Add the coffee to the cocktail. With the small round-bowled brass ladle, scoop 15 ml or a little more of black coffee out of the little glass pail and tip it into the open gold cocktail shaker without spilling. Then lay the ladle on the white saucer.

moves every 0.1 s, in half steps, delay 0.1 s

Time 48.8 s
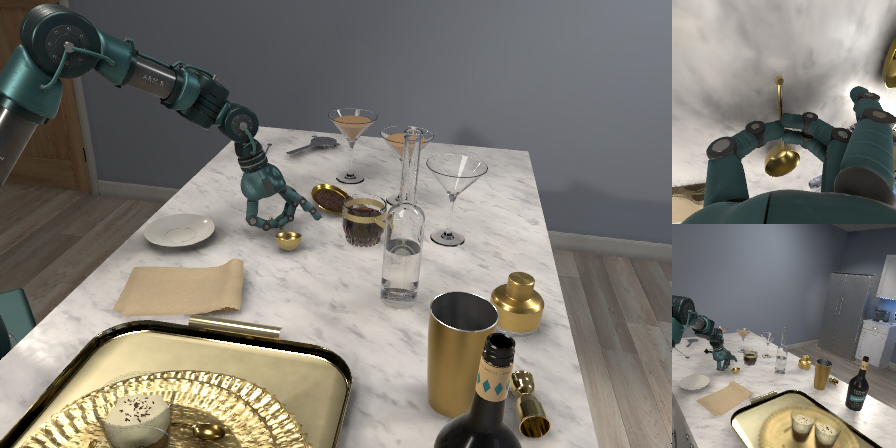C528 R475660544533594499587470540000t500490629i535579645m512505631r488505631l465579645

R508466503507502500500
R514454504513502501500
R520444506515504502500
R518444504515504502500
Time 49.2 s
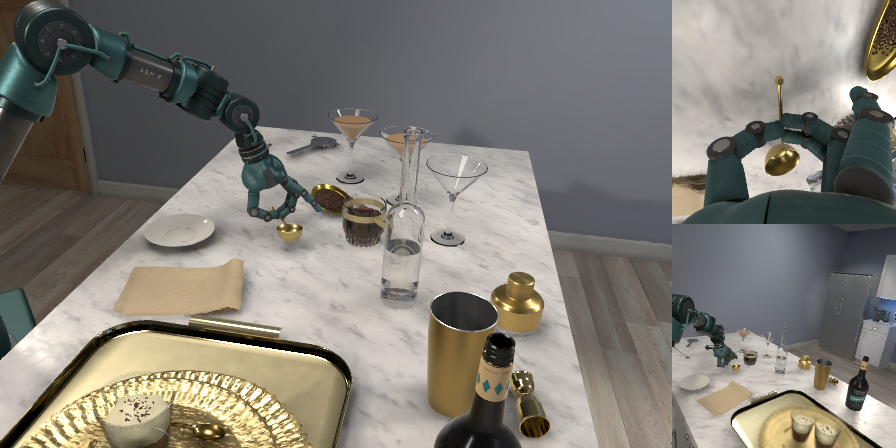C528 R477652545533594505587468537000t500490629i535578645m512505631r488505631l465578645

R516456505513502501500
R510472504509502501500
hold
hold
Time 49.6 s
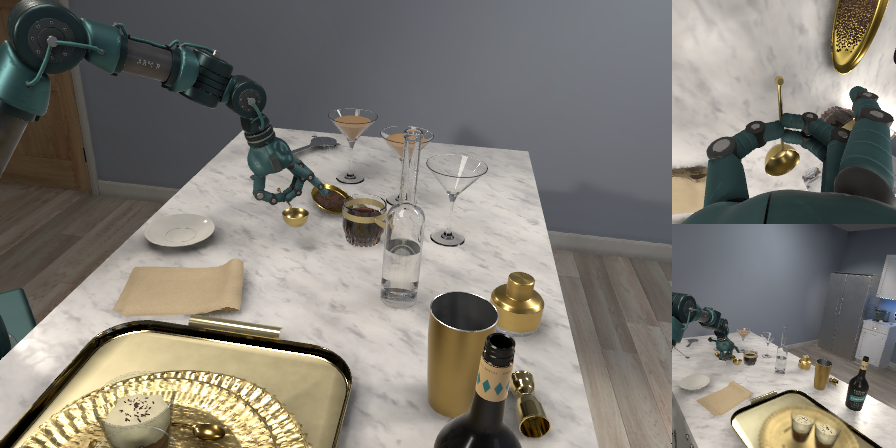C528 R480644546532594511588466533000t500490629i535578645m512505631r488505631l465578645

hold
R509492501504502500500
R518484502507504500500
R533472504512506500500t500511492i500499500m500491495r500490494
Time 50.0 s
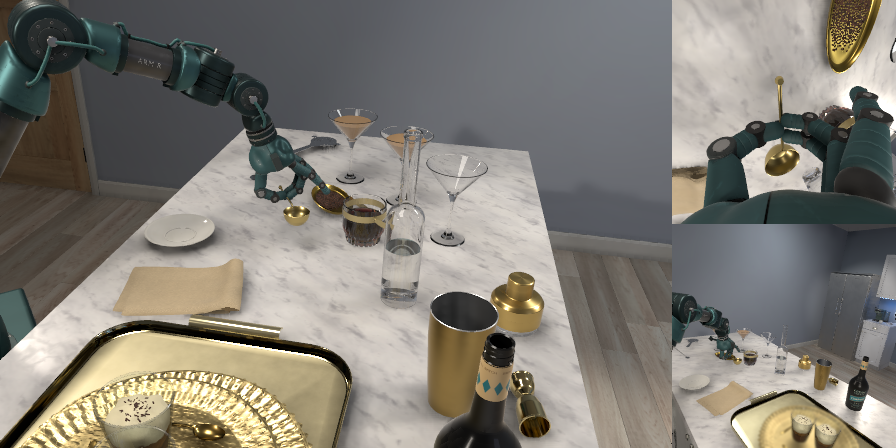C528 R481643546532594513589466531000t500490629i535578645m512505631r488505631l465578645

R545462507516508501500
R563450509523512500500
R571442511528514501500
R578438511529516499500
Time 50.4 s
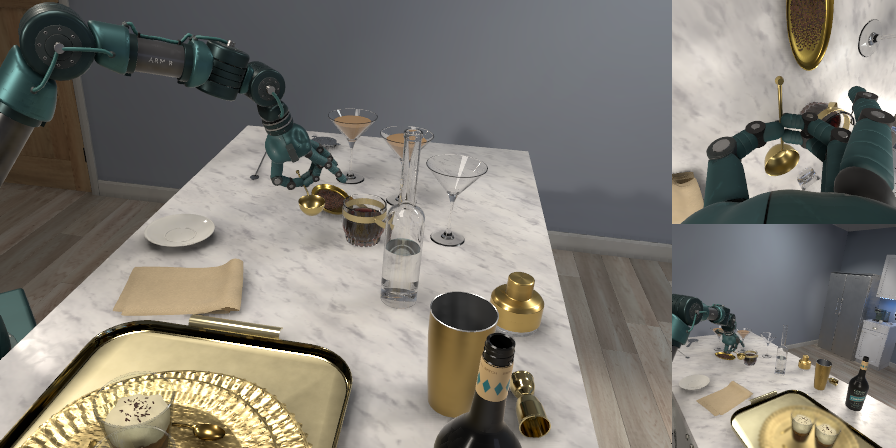C528 R493633548533591524591462518000t500490629i535577645m512505631r488504631l465578645

R584438510531516500500
R587448512531514500500
R588462510533514500500
R577482513531512500500
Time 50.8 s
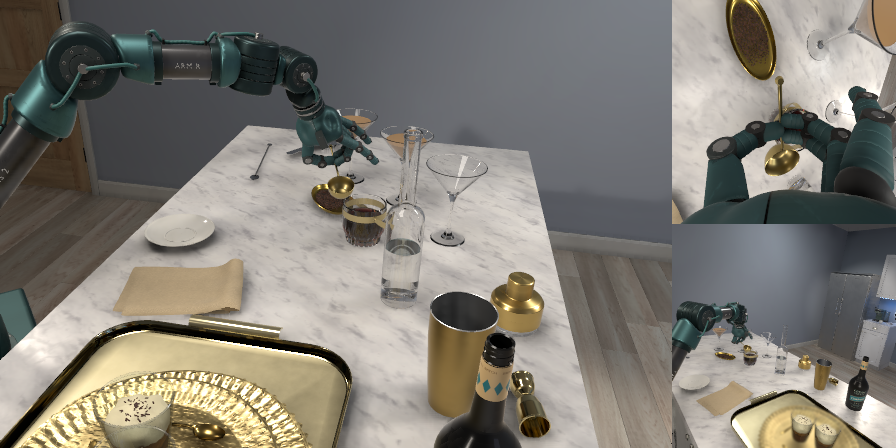C528 R510622550537584539592460500000t500490629i535577645m512505631r488504631l465578645

R566498511526510500500
R547508508518506502500
R528510504513504501500
R512506503
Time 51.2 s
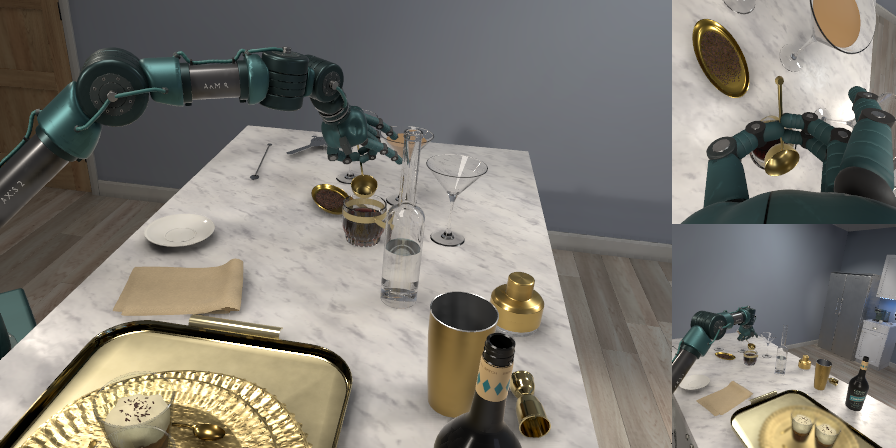C528 R521622551538579548592462489000t500490629i535577645m512505631r488504631l465578645

hold
hold
hold
R501508498
R500514500
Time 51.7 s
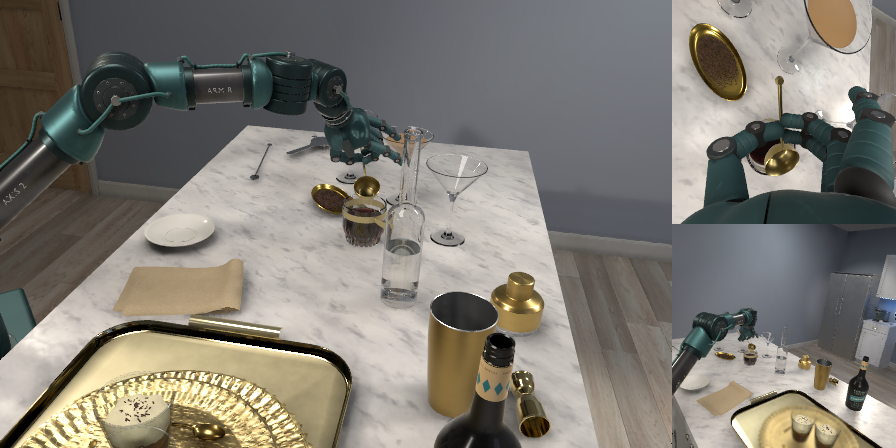C528 R521623552539578549592462489000t500490629i535577645m512505631r488504631l465578645

R500522500
R500526500
R500532500
R500534500
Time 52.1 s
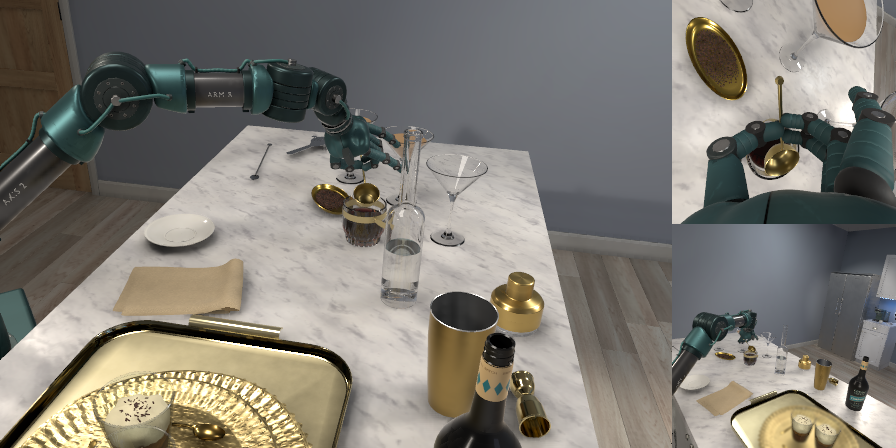C528 R521628552539578549592462489000t500490629i535577645m512505631r488504631l465578645

R500534500
R500532500
R500532500
R500530500
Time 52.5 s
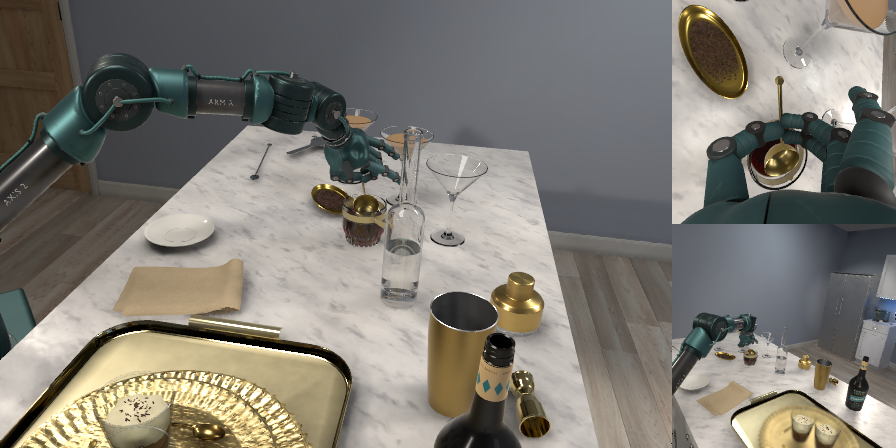C528 R521635552539578549592462489000t500490629i535577645m512505631r488504631l465578645

R498526499
R499518502
R500508500
hold
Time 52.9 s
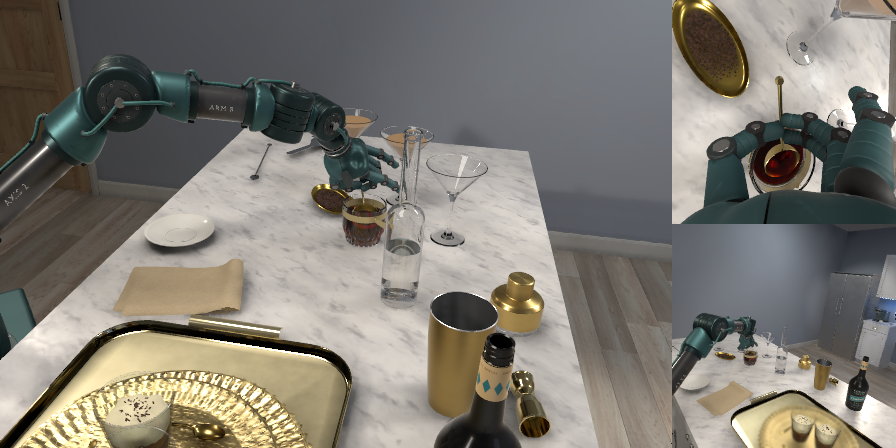C528 R521639552539578549592462489000t500490629i535577645m512504631r488504631l465578645

hold
hold
R499498502497500501500
R499498502496500500500
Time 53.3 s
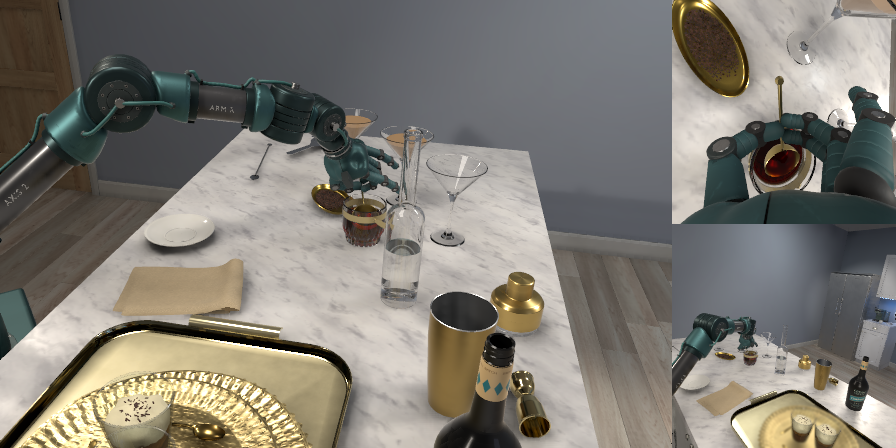C528 R521639552539578549592462489000t500490629i535577645m512505631r488504631l465578645

R500500504494500499500
R500502504494500499500
R500502504493500500500
R499500502491500499500
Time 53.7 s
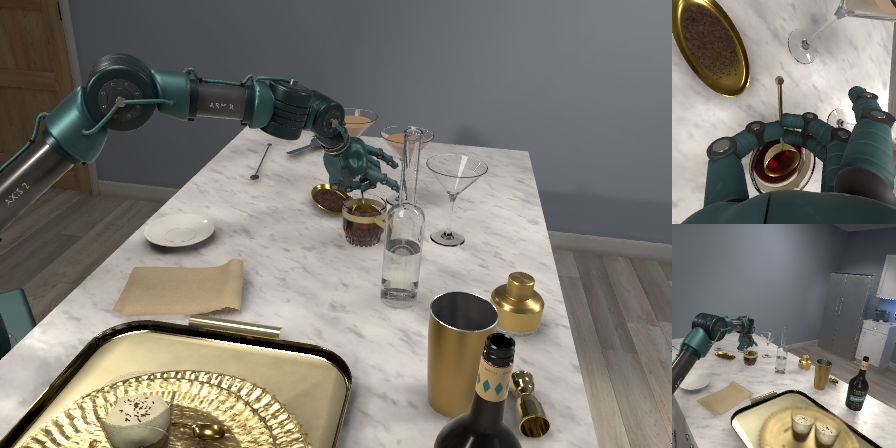C528 R521639552539580545592461491000t500490629i535577645m512505631r488504631l465578645

R501496503491500499500
R500490504492500497500
R498486503491500499500
R498480503489500498500
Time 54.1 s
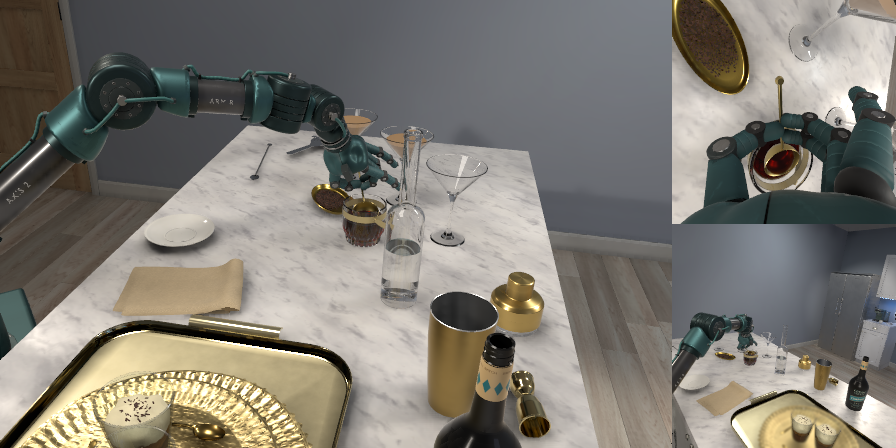C528 R521638553540583540591460493000t500490629i535577645m512505631r488504631l465578645

R499478502489500498500
R501476503489500498500
R501478503488500500500
R500478504487498499500
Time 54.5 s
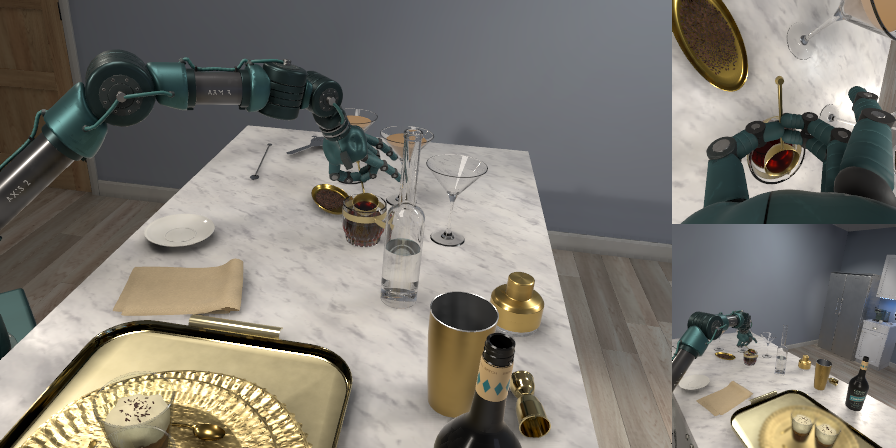C528 R521633553540585534591459496000t500490629i535577645m512505631r488504631l465578645

R499478502488498497500
R498478503489500498500m500492496r500491494
R499482502491500499500
R498486503491500499500
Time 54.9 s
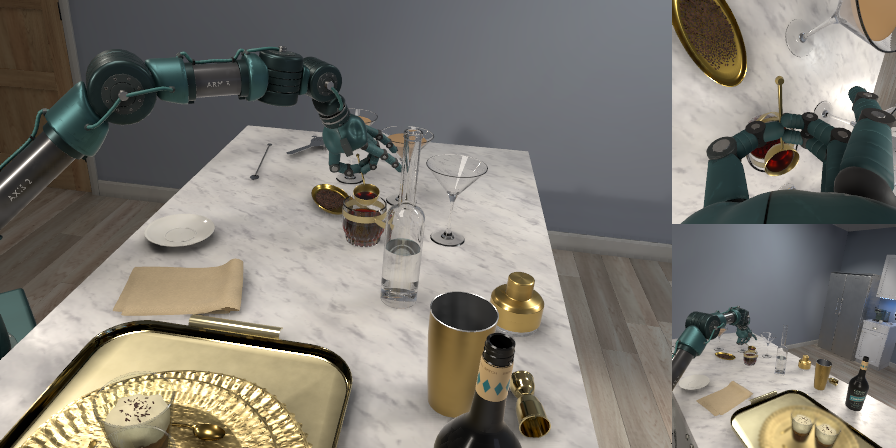C528 R521629554541587528591458500000t500490629i535577645m512505631r488504631l465578645

hold
hold
hold
hold
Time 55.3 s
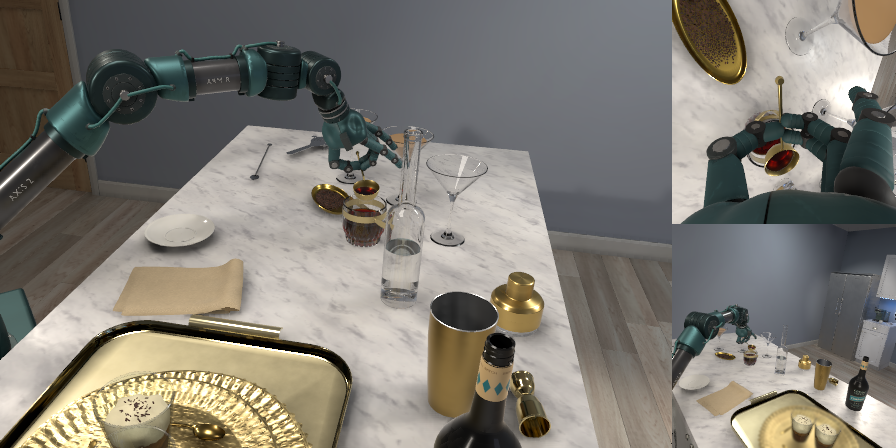C528 R521628554541587526590457501000t500490629i535577645m512505631r488504631l465578645

hold
hold
hold
hold
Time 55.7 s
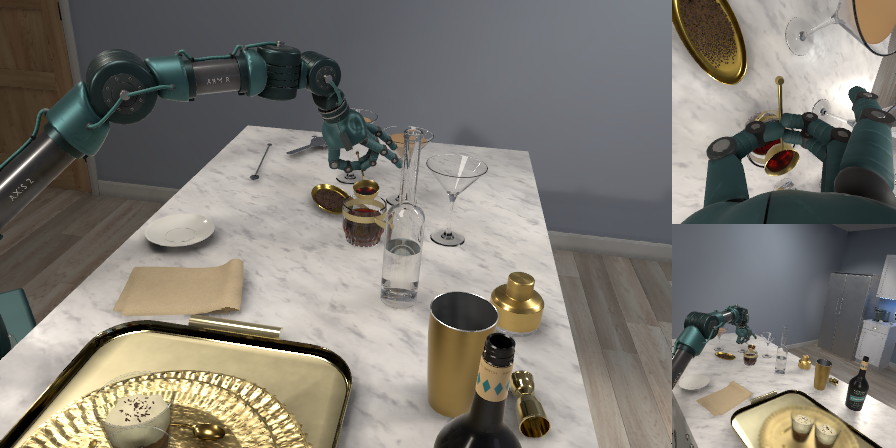C528 R521628554541587526590457501000t500490629i535577645m512505631r488504631l465578645

hold
hold
hold
hold
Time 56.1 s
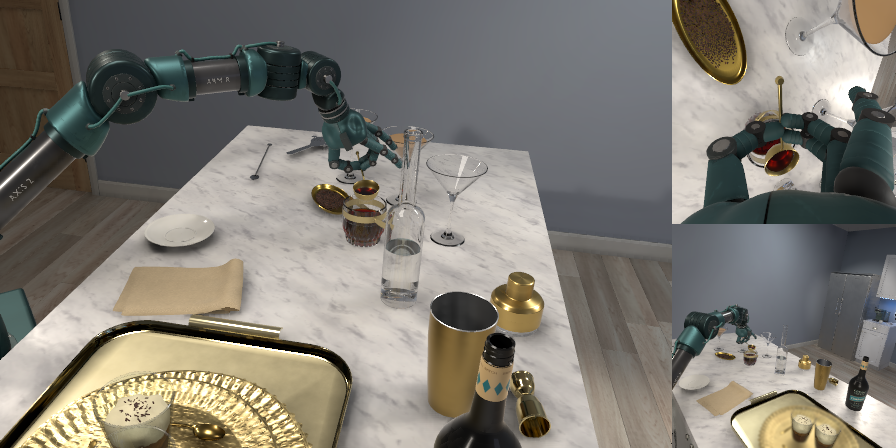C528 R521628554541587526590457501000t500490629i535577645m512505631r488504631l465578645

hold
hold
hold
hold
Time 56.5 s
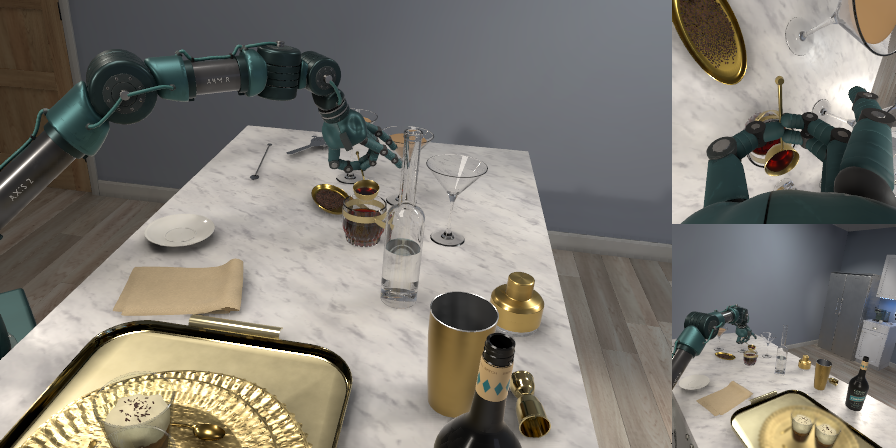C528 R521628554541587526590457501000t500490629i535577645m512505631r488504631l465578645

R498498492
R495494482499500502500
R488490466500500504500
R481488455500500504500
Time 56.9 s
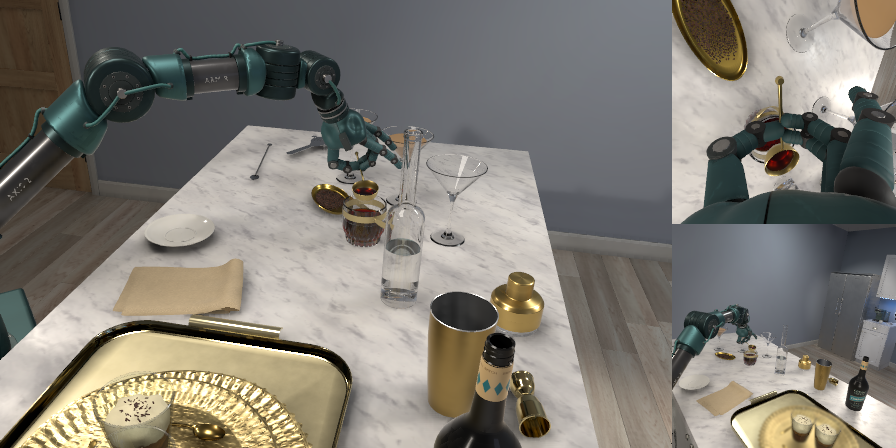C528 R519627551540588526591458501000t500490629i535577645m512505631r488504631l465578645

R474484439499500506500
R469478429497500505500
R466478419497500508500
R463476416497500508500
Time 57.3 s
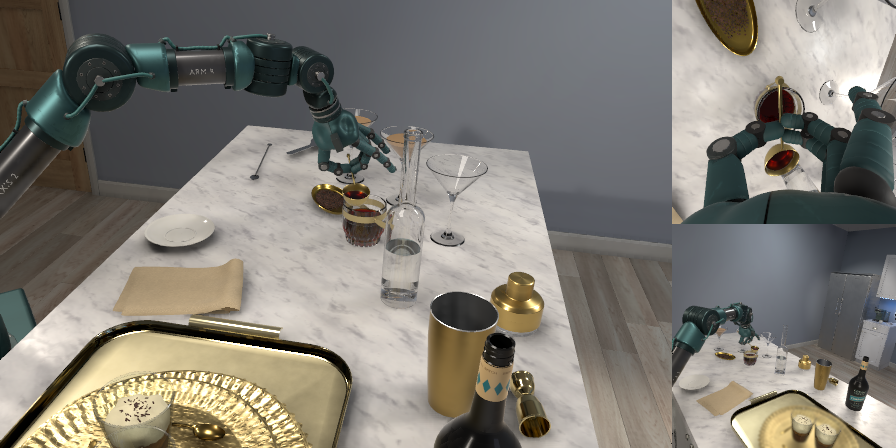C528 R513623537537590525592462502000t500490629i535577645m512505631r488504631l465578645

R464478411
R462476410497502505500
R463476408
R464478411500502504500
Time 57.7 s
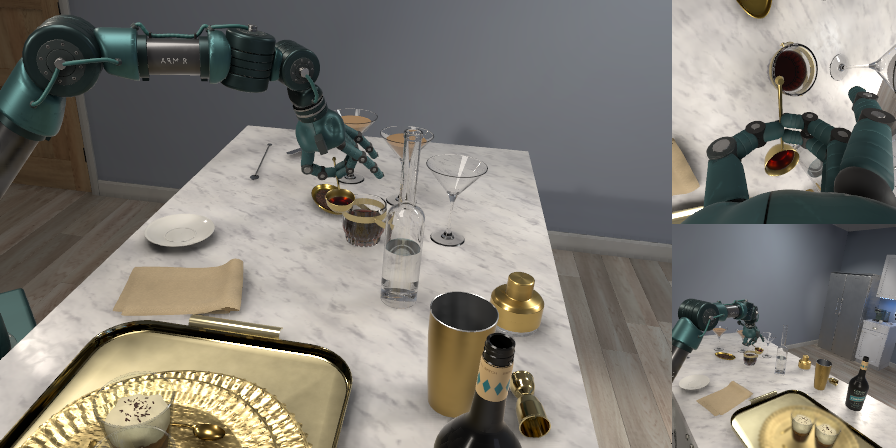C528 R506619521534591523594465501000t500490629i535577645m512505631r488504631l465578645

R466478408500502504500
R467480409
R471478406497502501500
R475478404
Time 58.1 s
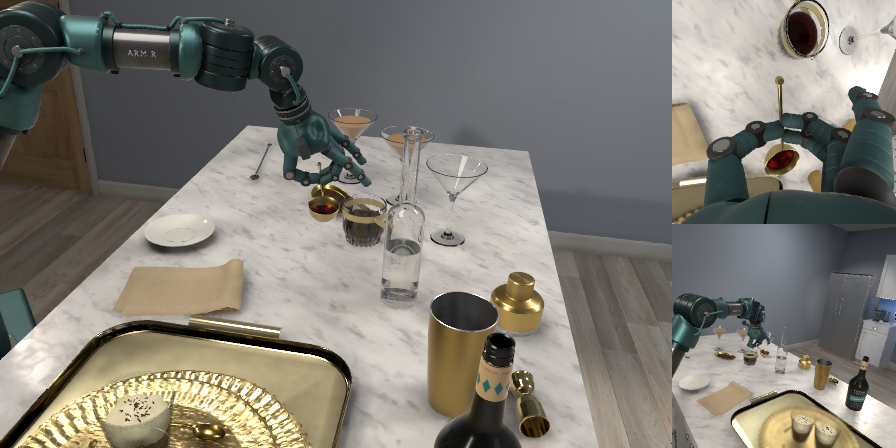C528 R498614500533592523594466500000t500490629i535577645m512505631r488504631l465578645

R482480404498502499500
R491480405498504496500
R501480404496504495500
R510480405494502494500
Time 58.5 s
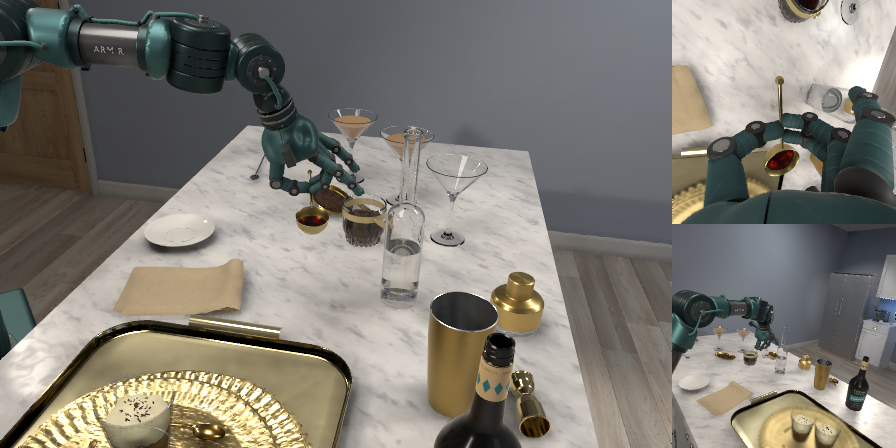C528 R495611483535591521593464499000t500490629i535577645m512505631r488504631l465578645

R525484407494502494500
R536486412494502491500
R554490418492500490500
R565492427490500489500
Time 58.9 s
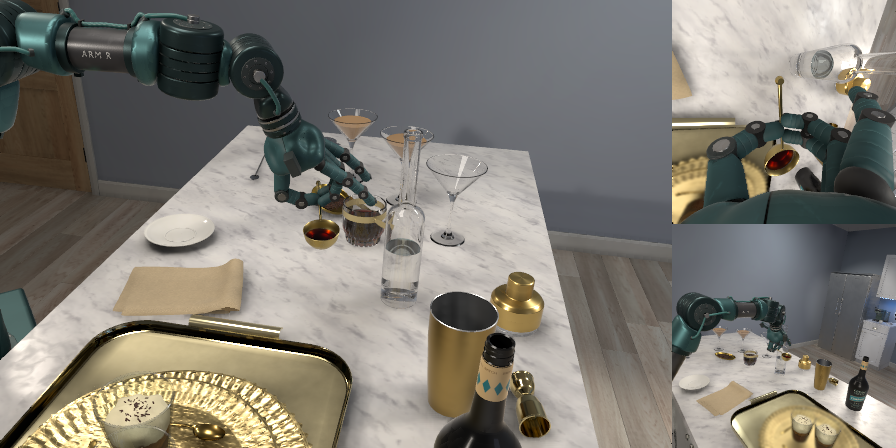C528 R502607462541590517591459500000t500490629i535577645m512505631r488504631l465578645

R575498436490498489500
R581498442490498489500
R585504447489498488500
R585506452489498488500
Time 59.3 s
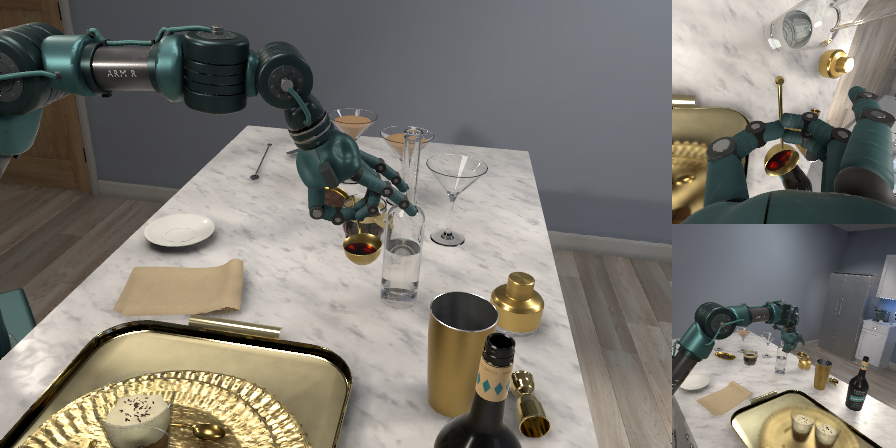C528 R518607449546588511588453504000t500490629i535577645m512505631r488504631l465578645

R586510453489498488500
R585514454489500488500
R582518459490500486500
R576522465491498487500
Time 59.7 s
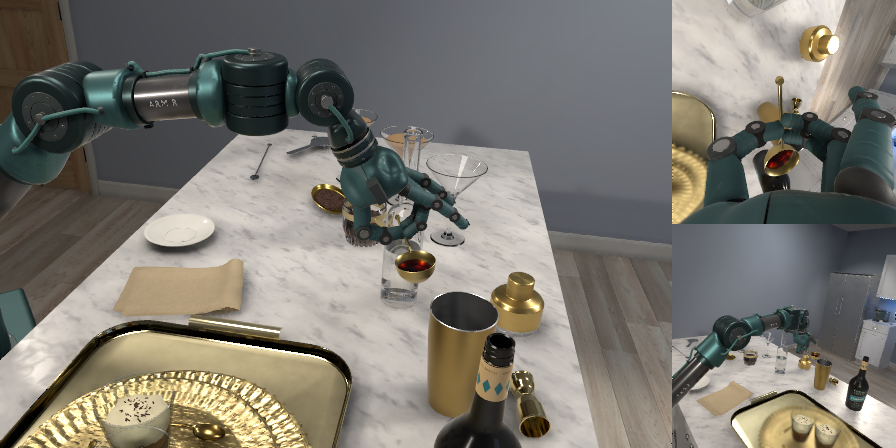C528 R535610440553585505584447509000t500490629i535577645m512505631r488504631l465578645

R564524469492500490500
R553520476494500491500
R536512485495500492500
R525510487496500495500
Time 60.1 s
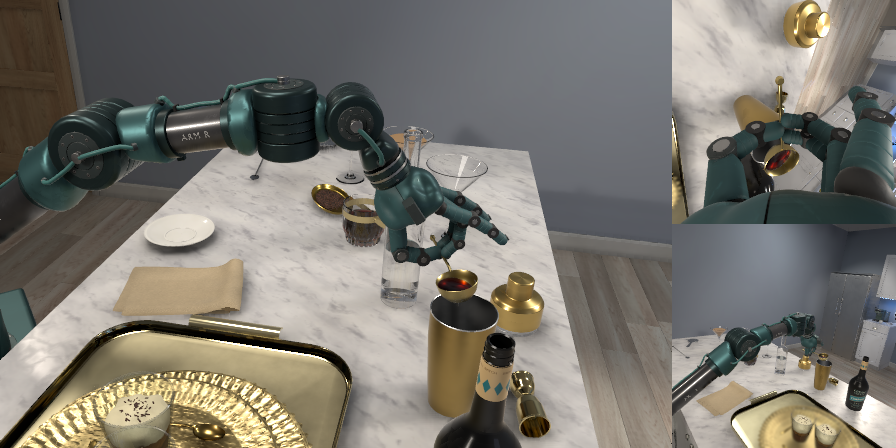C528 R546614434558582502581443511000t500490629i535577645m512505631r488504631l465578645

R512504496
Ri500501500m500493497r500492495
hold
Ri500501499l500501499
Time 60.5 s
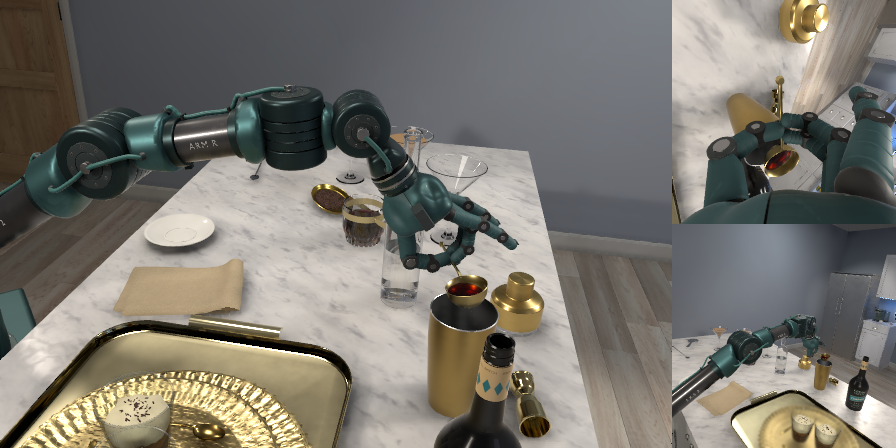C528 R548614434558581501580442512000t500490629i535578645m512505631r488504631l465578645

Rt500509493i500502499m500495498r500494496l500502499
Rt500506495i500504498m500497499r500496497l500504498
Rt500504496i500507497m500499500r500498498l500507496
Ri500509495l500510495
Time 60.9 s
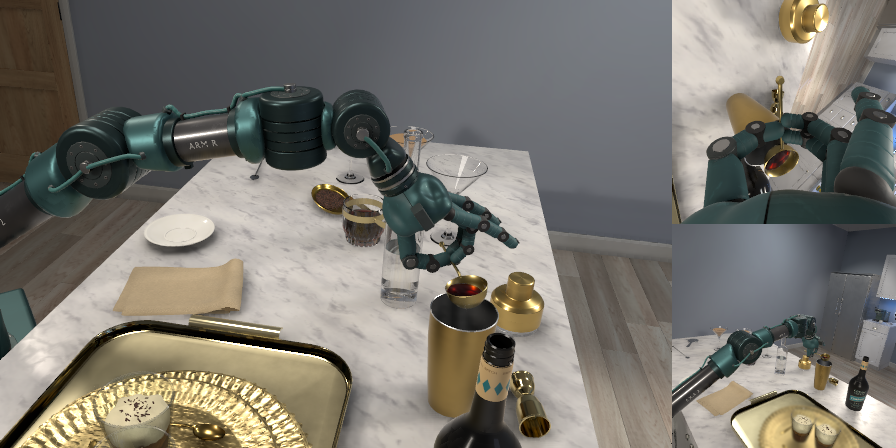C528 R548614434559581501580442512000t500490629i535581644m512505631r488504631l465581644

Ri500509495r500498499l500510494
Ri500508495l500507495
Rl500505497
Ri500503498
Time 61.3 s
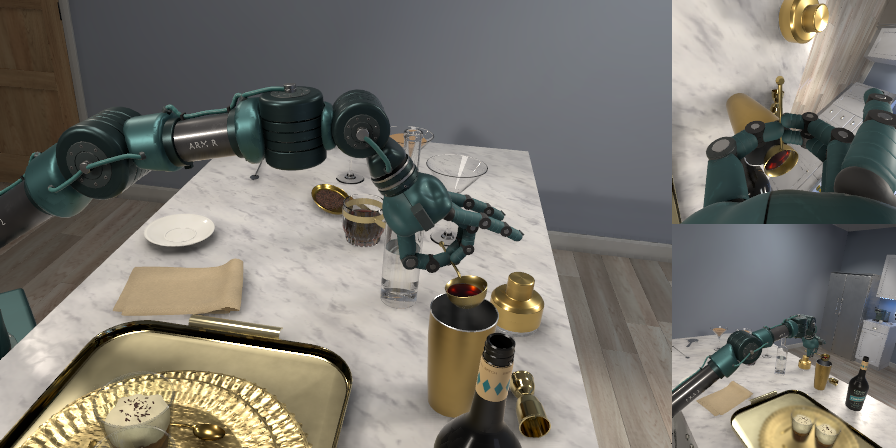C528 R548614434559581501580442512000t500490629i535592638m512505631r488504630l465592637

hold
Ri500502499l500503498
hold
hold
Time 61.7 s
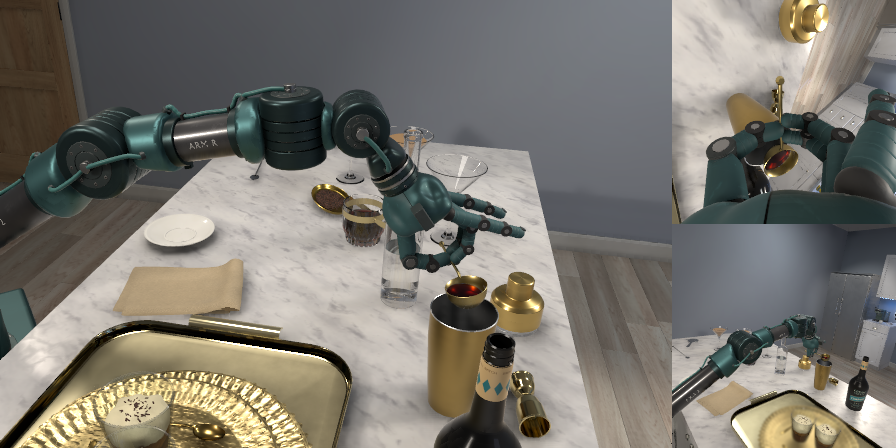C528 R547614434559581501580442512000t500490629i535595636m512505631r488504630l465595635

Ri500501499l500503498
hold
R500500500499500497500
R501500498500498496500i500499500
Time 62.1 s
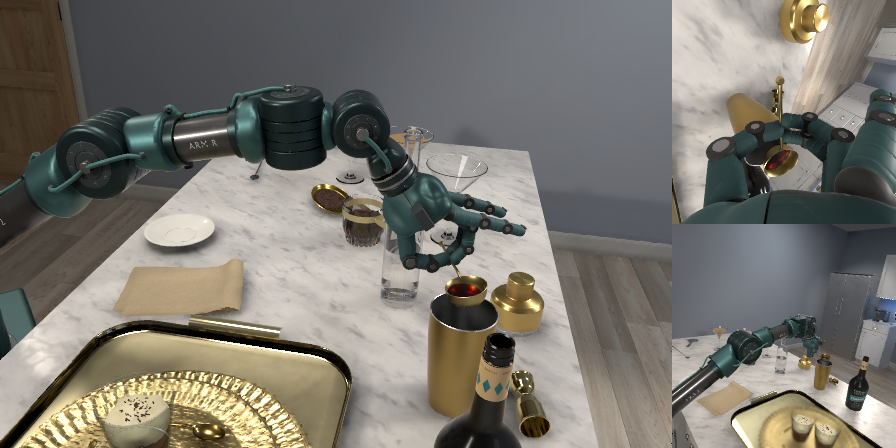C528 R548615434559581501580441512000t500490629i535595635m512505631r488504630l465598634

R501502498501494491500
R499506497502492489500
R500506500503494483500
R503508499506496480500
